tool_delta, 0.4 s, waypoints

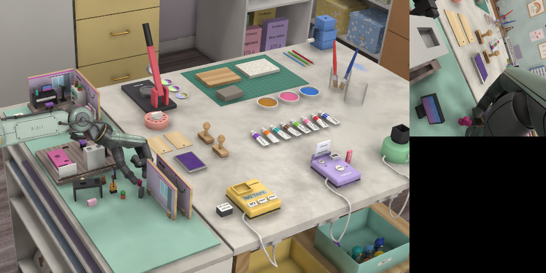R -132 1146 1607, 38 86 -33, 75 -8 66, 8, tips 20 37 149, 21 75 150, 8 53 89, -13 48 80. Camera 1951, 3 53 85, 100 -5 0

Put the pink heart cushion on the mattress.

R507499510500500499501t500500500i500501500m499500500r500500500
